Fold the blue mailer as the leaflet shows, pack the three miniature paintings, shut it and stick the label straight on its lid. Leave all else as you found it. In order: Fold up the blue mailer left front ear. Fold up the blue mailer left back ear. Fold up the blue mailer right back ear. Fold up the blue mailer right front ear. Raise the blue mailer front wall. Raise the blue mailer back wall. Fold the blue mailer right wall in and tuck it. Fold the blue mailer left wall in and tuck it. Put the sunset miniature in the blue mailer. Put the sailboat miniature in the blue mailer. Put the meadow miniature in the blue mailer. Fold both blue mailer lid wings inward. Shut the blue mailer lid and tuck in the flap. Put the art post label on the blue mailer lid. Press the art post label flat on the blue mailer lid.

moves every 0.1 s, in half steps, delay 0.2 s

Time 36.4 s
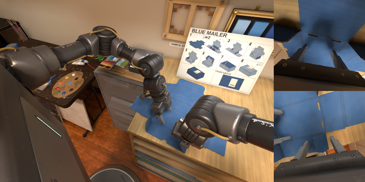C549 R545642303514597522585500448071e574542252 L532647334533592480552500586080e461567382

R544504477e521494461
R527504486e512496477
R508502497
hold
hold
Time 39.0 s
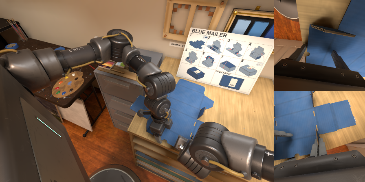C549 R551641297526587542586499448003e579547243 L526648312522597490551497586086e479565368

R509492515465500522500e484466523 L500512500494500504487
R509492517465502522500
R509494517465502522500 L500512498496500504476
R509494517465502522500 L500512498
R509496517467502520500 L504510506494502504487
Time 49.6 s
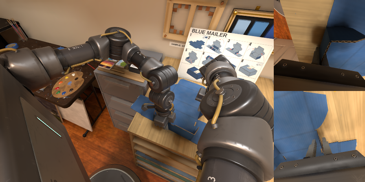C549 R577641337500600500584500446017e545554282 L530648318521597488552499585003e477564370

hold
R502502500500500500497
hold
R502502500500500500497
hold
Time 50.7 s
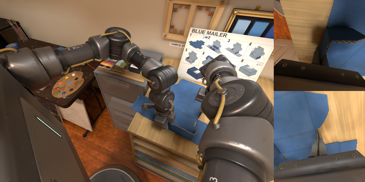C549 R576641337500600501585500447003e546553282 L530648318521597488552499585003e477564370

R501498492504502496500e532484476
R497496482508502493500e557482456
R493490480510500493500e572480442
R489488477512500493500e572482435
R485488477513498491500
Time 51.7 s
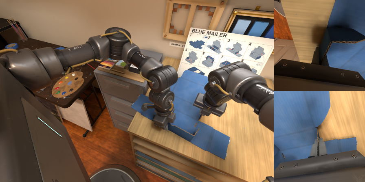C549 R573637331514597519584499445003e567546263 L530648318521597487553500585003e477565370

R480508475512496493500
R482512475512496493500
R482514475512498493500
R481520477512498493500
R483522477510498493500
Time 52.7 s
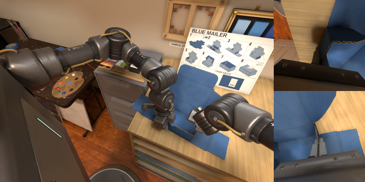C549 R567640321527587542584500445003e578550246 L530648318521597488553499585003e477565370

hold
hold
hold
R502498502
R502490502498502502507
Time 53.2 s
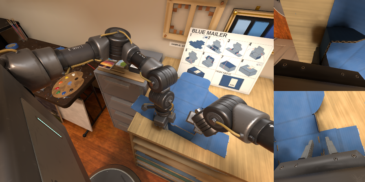C549 R567641321526587541584500446040e578551246 L530648318521597488553499585003e477565370

R504454504495512510500
R505420508491524519513
R509416511488536523500
R509440511488544523507
R509468509488554523500
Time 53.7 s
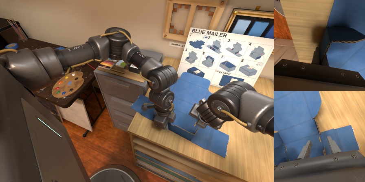C549 R567630322523591535578505438053e577545247 L530648318521597488553499585003e477565370

R510484507486562525506
R506494506486566525500e469482544
R506496506486568523507e463468546
R508494507489568521500e461464546
R510494507489566521507e467484538
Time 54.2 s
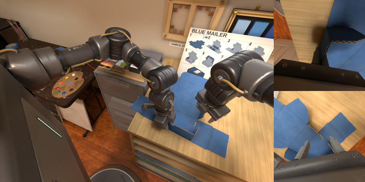C549 R569623323515598516537509407073e572539255 L530648318521597488552499585003e477565370

R510496507488566523500e470494536
R510498507488562523500e472504534
R506498504491540513500
R502500502496516506500
hold
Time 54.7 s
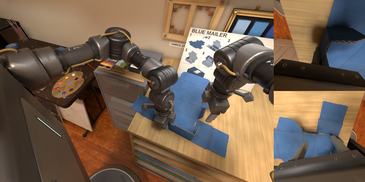C549 R570622324501600501481501402080e563534265 L530648318521597488552499585003e477564370

R504502500500500500500
R504502502
hold
R511514515500514500504 L500520502
R526534536500542500500 L500522502
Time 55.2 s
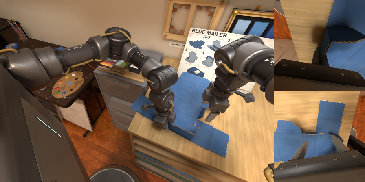C549 R570621324500600500478500402080e562535266 L530648318521597488552499585003e477565370

R533556546500554500506 L500526502
R527574542500544500500 L500528502
R520576525502526500500 L500530502
R511568511
R506550502500504500500
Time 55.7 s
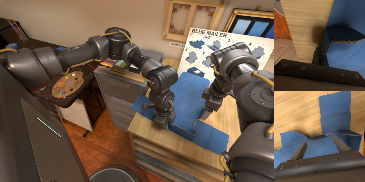C549 R575632332500600500449500414086e554546276 L530648318521597488552499585003e477565370

R500528496
R498512494
R499502492
R497498490
R497494490498500502500
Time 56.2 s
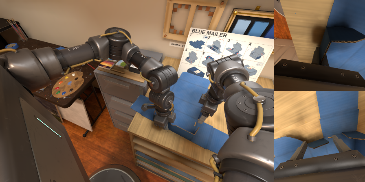C549 R575641331500600500447500415086e553553277 L530648318521597488552499585003e477565370

R495494488496500504500
R493494486494500504500
R493492484492500503500
R493494482492500505500
R493496484492498507494
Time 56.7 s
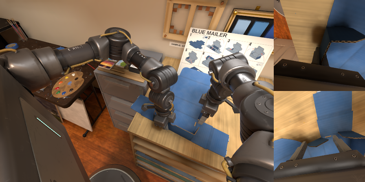C549 R574637329500600499446499416088e557550274 L530648318521597488552499585003e477565370

R493498484490498507500
R495502488e491492511
hold
R497510492
hold
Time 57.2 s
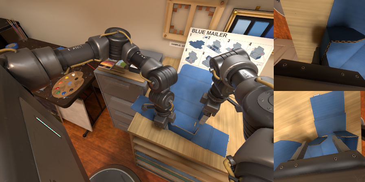C549 R572634326498600496447495415083e557548274 L530648318521597488552499585003e477565370

hold
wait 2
R495508488494500504497
R489504481492500505500
R485502477490500507500e500490500
R484504475488498507500e500486502
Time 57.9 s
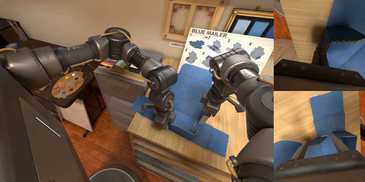C549 R572634326497600496447495416082e557546273 L530648318521597488552499585003e477565370

R480504471488498507500e504490496
R478506469e513486487
R478512467494500504500e522482475
R478514465500498502492
R478516467504498498500
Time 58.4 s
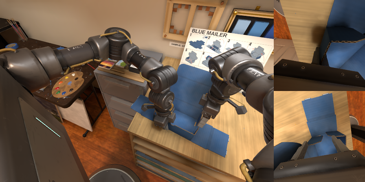C549 R568631320495600492447490416081e560542270 L530648318522597488552499585003e477565370

R482518473508498495477
R487516481508500495500 L500528502
R495514490506500496493 L500524502
R498516496 L500522502
R500520498 L498518502
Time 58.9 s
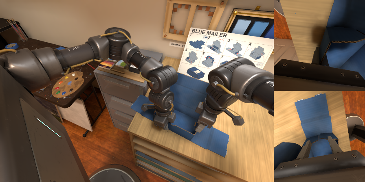C549 R564632314500600500446500416053e569539259 L530648318522597488552499585003e477565370

hold
hold
L500512502498498502523
L500506502
L500502502
L499492508500498502518
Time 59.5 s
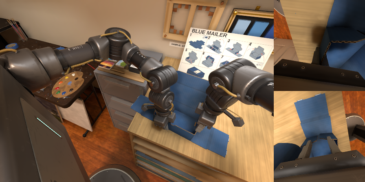C549 R564632314501600500446501416052e569539258 L530648318521597488552499585003e477565370

L495456512e495464510
L487420513500500500503e489434519
R500520498 L483404519502504500500e485416521
L478418525506514502503e485406515
L484444525514532505500e500418496
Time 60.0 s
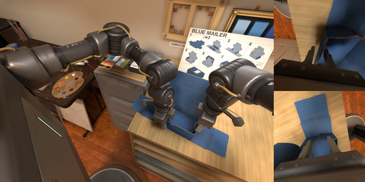C549 R564632314501600500446501416052e569539258 L529639319521597488552500586031e476558372

L489476519524550508504e515438481
L493490518528562508500e529438462
L493496520530564508504e527440462
L493498522530562508500
L490500523530562508503
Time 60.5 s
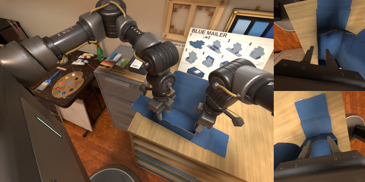C549 R564632314501600500446501416052e569539258 L524627324515599496575491565038e477539370

L490500525530564508500
L490500523530564508504e518464465
L490502523532564508500e518464465
L492502524530562508503e518472465
L495506522530562508500
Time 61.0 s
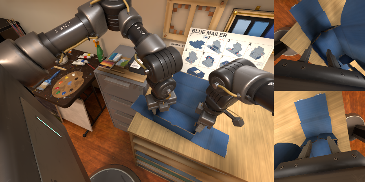C549 R564632314501600500446501416052e569539258 L521626329512598515598486513049e482530362

L497510522530562508503
L496516526528556506500
L498526532522548505500
L508552537514530503500
L516574537
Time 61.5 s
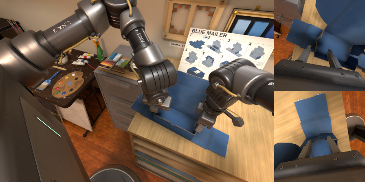C549 R564632314501600500446501416052e569539258 L520627335519593532591496459055e486526355

L518576531
L517560523500498500460e506544504
L513536511500500500460
L510514501498500500460
L508502499498500500460
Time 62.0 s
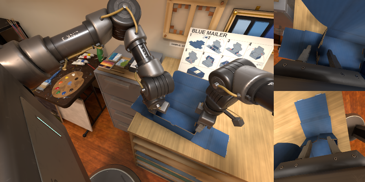C549 R564632314501600500446501416052e569539258 L522642343521591535585500447055e487538358

L508500499500500500462
L506502500
hold
hold
hold
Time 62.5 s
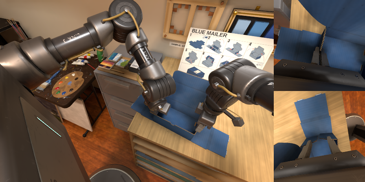C549 R564632314501600500446501416052e569539258 L524644342522591535585500447003e488539357

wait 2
R507490486500490500503
R512464475502478500505
R522454467504460496500
R526464466504444494500
R530476464505436492500
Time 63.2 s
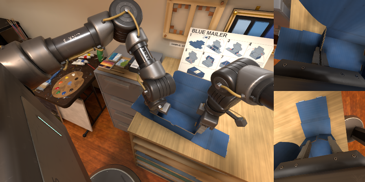C549 R565630312501600501452501412057e571536255 L524644343522591535585500447002e487539357

R534484464505432492503e517466453
R538490464505432492500
R542494467505434492500
R556502466505434488500
R570514464505434486495
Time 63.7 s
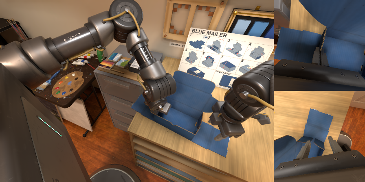C549 R572623303505600507504507400060e576527243 L524644342522591535585500447002e488539357

R580524465505434484500 L498502500498500498500
R582528467505434484492e526526444 L498502500496500494500
R582532469505434482500e526534440 L498502502493500490500
R580536473507436482500e526548440 L498502502493500490500
R561548480507448488500e521552455 L498502502493500490500
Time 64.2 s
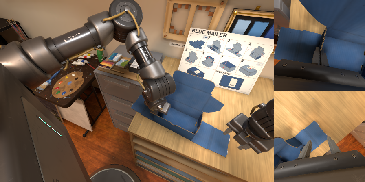C549 R589627294510598515557507418052e581528230 L524644342523591534585498447002e487539358

R541560487504462494500 L498502502495500492500
R516564497504480498500
R500556504504492502500
R487534509506500506500
R483512511507500510500
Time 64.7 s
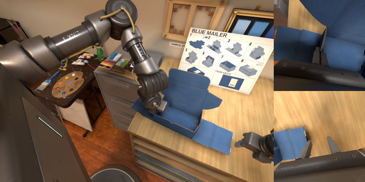C549 R603639290510597524585504447052e586540221 L523644343530591530584490447002e483540363

R481490511511500515500
R481472511513500519500
R475462514515500523500
R467460520514500525500
R454462529514500525500
